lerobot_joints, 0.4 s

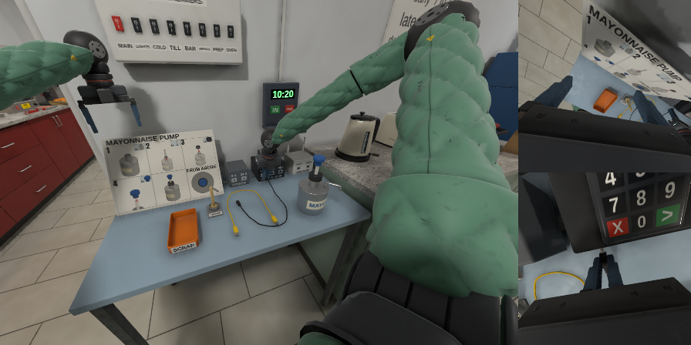R joints -22 130 -3 116 -76 42 -128, 665 -556 50, 20 -7 -98, -34 -94 0, 11. L joints 102 11 -76 67 -85 109 -121, 882 -73 335, 0 0 -100, 0 -100 0, 110. Torso joints 509. Camera 132 -63 493, 66 -56 -50, -64 -77 0
{"right_j1.pos": -22.0, "right_j2.pos": 129.6, "right_j3.pos": -3.3, "right_j4.pos": 115.6, "right_j5.pos": -75.6, "right_j6.pos": 42.0, "right_j7.pos": -128.5, "right_grip.pos": 10, "left_j1.pos": 102.1, "left_j2.pos": 11.2, "left_j3.pos": -75.7, "left_j4.pos": 67.4, "left_j5.pos": -85.4, "left_j6.pos": 109.4, "left_j7.pos": -121.5, "left_grip.pos": 100, "t1.pos": 509.4}

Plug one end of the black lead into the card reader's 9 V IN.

{"right_j1.pos": -23.0, "right_j2.pos": 129.4, "right_j3.pos": -2.4, "right_j4.pos": 114.4, "right_j5.pos": -75.1, "right_j6.pos": 42.4, "right_j7.pos": -129.2, "right_grip.pos": 0, "left_j1.pos": 102.1, "left_j2.pos": 11.2, "left_j3.pos": -75.7, "left_j4.pos": 67.4, "left_j5.pos": -85.4, "left_j6.pos": 109.4, "left_j7.pos": -121.5, "left_grip.pos": 100, "t1.pos": 509.4}
